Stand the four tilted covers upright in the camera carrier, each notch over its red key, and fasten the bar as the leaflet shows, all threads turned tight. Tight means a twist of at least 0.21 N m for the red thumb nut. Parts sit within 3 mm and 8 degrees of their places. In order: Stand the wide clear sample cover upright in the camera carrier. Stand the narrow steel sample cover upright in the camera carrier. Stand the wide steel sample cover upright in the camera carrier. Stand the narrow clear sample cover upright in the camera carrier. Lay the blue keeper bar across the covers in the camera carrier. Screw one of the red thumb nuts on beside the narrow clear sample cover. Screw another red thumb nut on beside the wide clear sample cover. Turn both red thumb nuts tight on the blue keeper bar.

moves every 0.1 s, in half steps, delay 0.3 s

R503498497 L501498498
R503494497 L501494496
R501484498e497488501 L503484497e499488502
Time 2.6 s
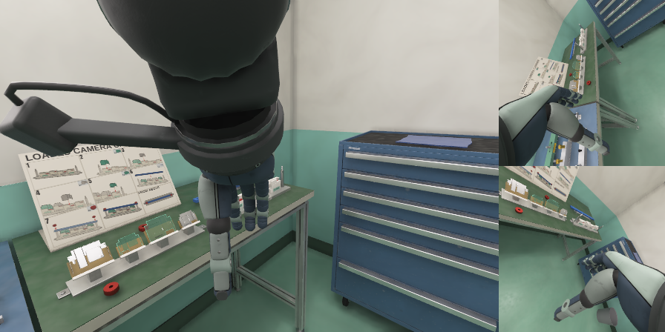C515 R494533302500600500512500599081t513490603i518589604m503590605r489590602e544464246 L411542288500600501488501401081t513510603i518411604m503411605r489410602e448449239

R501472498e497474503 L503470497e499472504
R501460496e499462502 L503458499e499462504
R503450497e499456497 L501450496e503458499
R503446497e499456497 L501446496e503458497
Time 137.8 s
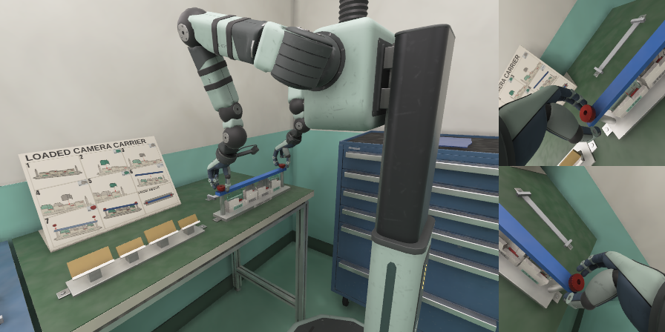C515 R533569514501600500428500569043t512512604i520567605m505567606r492534555e551454514 L472569448500600500575500434043t513489605i519434605m506433605r491466555e468455422

R497498497499442502500 L497500495499442502500
R499498496499422502500 L499500497499422502500
R501498498499406502500 L501500498499406502500
R501498498499396502500 L500498500499398502500
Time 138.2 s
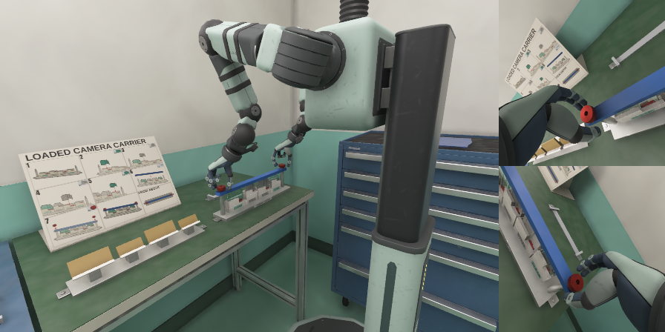C515 R533569514501600500408501538043t512512604i520567605m505567606r492534555e566454524 L472569449500600500594500465043t513489605i519434605m506433605r491466555e478458435

R501498498500394500500 L500498500499394502500
R499498496500394500500 L499500496499394502500
R499498496500394500500 L499500496499396502500
R501498496501396498500 L501500496500396500500e495522503
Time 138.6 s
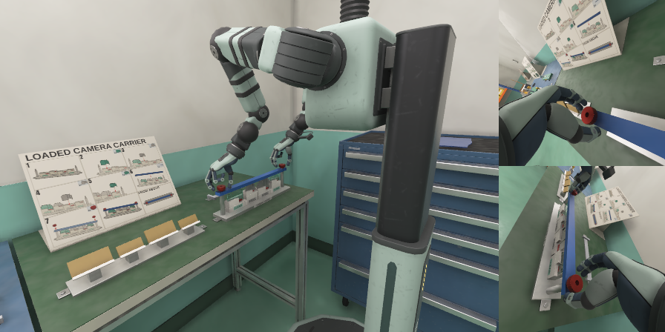C515 R533569514500600500405500469043t512512604i520567605m505567606r492534555e572455527 L472569449500600500594500535043t513489605i519434605m506433605r491466555e484462441

R503500497501396498500 L503500497500396500500
R501500496500394500500 L503498497499396502500e482524492
R502498494500396500500 L501500496499396502500
R502498494501396498500 L499498497502396501500e460522470
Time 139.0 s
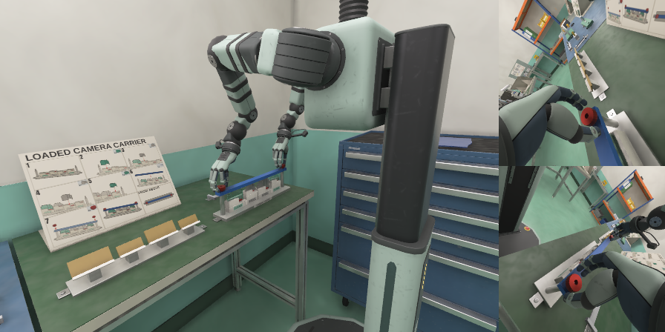C515 R532569514500600501456501410043t512512604i520567605m505567606r492534555e562457523 L472569449500600500540500592043t513489605i519434605m506433605r491466555e482467441

R499498496501396498500 L501500496502396501500
R499498496500396500500 L501498496500396500500
R501500496500402500500 L502500494500402500500
R501498496500420500500 L501498496500420500500
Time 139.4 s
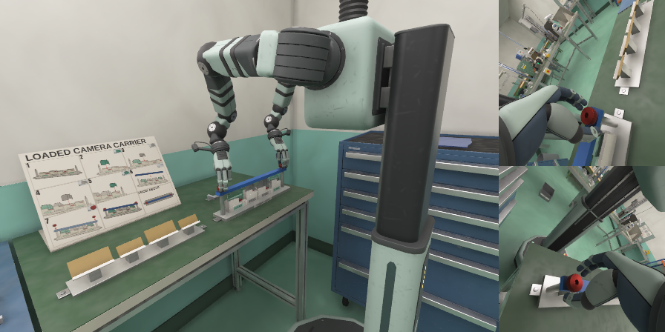C515 R533569514500600500534500406043t512512604i520567605m505567606r492534555e546461512 L472569449499600500462500593043t513489605i519434605m506433605r491466555e475471437

R503498497500444500500 L503498497500444500500
R504500499500472500500 L504498499500472500500
hold
hold
